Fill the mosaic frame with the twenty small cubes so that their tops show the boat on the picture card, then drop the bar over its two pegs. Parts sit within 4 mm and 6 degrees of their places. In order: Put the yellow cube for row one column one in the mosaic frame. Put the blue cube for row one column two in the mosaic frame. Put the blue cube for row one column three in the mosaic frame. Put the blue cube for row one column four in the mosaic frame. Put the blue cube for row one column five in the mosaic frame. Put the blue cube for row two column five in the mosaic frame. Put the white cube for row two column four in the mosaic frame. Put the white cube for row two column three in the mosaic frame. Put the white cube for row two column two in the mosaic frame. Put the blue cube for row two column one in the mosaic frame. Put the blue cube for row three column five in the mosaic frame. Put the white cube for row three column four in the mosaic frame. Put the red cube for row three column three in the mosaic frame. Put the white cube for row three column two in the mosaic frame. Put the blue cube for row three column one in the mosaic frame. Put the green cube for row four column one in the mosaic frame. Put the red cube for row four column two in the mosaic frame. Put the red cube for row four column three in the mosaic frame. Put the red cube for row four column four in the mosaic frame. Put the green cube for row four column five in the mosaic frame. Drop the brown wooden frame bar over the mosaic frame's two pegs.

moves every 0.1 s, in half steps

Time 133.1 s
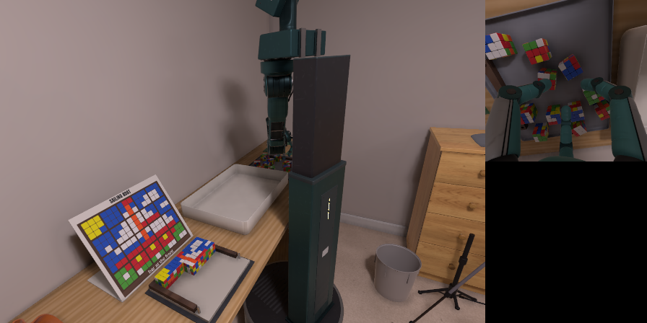C521 R559633608501600496406500465055t500464653i531518652m469518653e538593541

R614504565504528499500
R615510559504528499500
R613516553504526499500
R600520542504522499500
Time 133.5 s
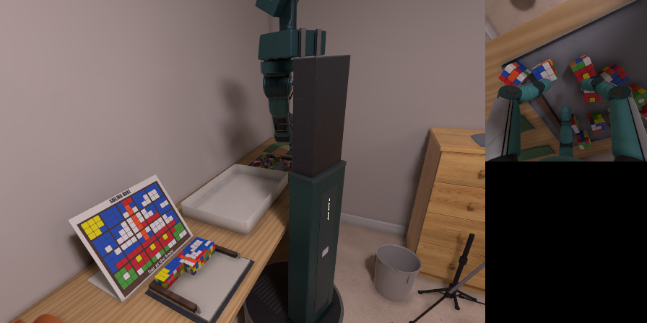C521 R587636622500600498401500488055t500464653i531518652m469518653e549582556

R578524531504518499500
R548528519503512499500
R522528509
R505518504503502499500
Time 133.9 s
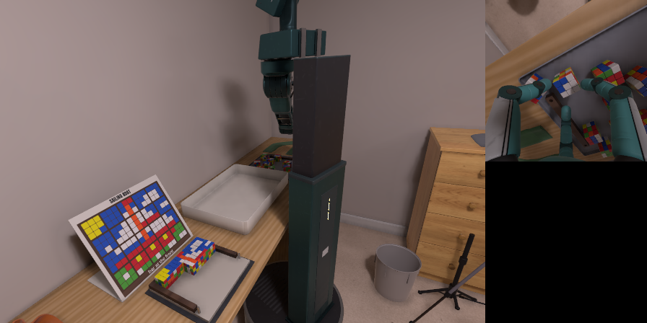C521 R596642625500600499400500495055t500464653i531518652m469518653e556573563

hold
hold
R500500500
hold
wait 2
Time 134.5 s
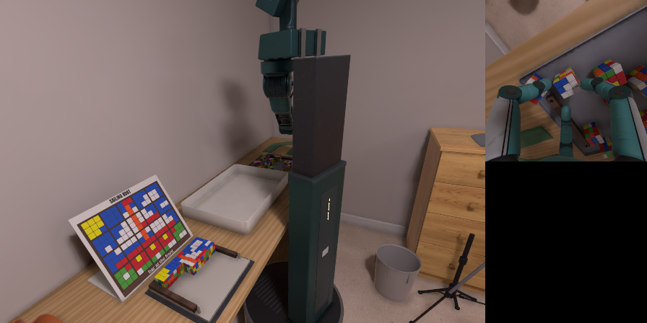C521 R596642625500600500400500495055t500464653i531518652m469518653e556574563

R500512500
R502522501
R502526501
R501526503t500503500i498499500m503499500
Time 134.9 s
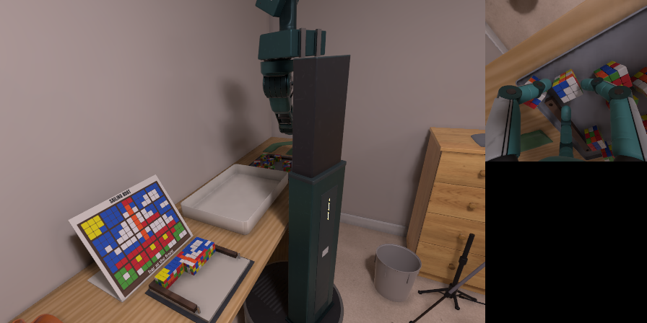C521 R596646625500600500400500495055t500464653i531518652m469518653e557572564

R500518500t500505500i496498500m504497500
R498510499t500505500
Rt500504500i496498500m504498500
Rt500503499i498499499m503498499
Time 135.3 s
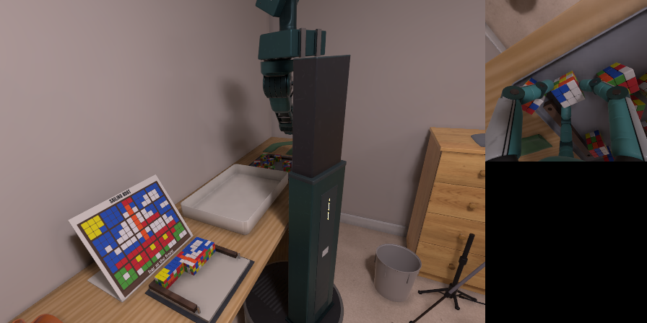C521 R596648625500600500400500495048t500468653i528516652m472516653e557571565

Rt500508497i492495497m509495496
Rt500512496i486492495m515491494
R500496500t500514495i484491494m517490493
R498476499
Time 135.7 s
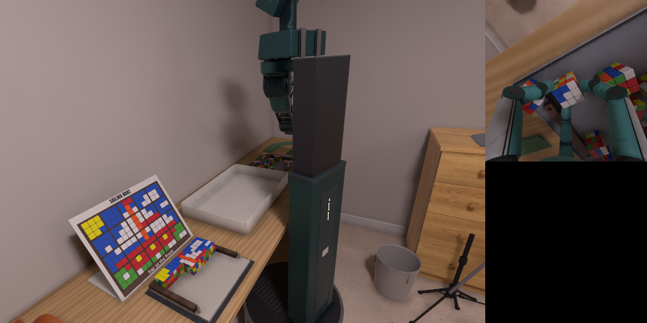C521 R596649625500600500400500495045t500469652i527515652m473516652e557571565

R492454498500498500500
R470442488498492499500
R445436481498486499500
R416436467498478499500
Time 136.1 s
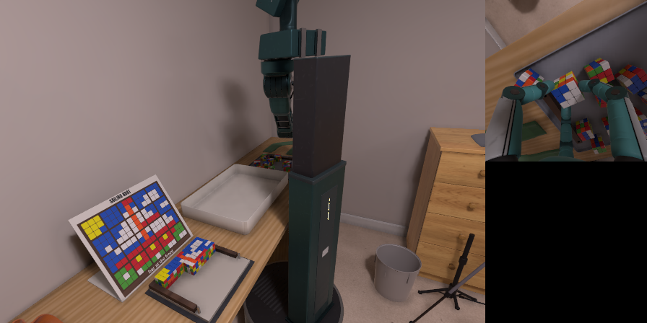C521 R590637623500600500401500490045t500470652i526515652m473516652e552579558

R394438456496474499500
R385452447496470499500
R386468443496468499500
R389484440496468501500
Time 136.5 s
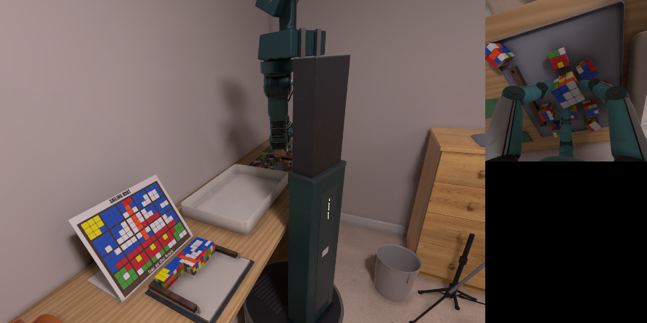C521 R566626612502600499405502468045t500470652i526515652m473516652e540590546

R391494439497468501500
R393500435497466501500
R394502429497466501500
R398502426499464502500
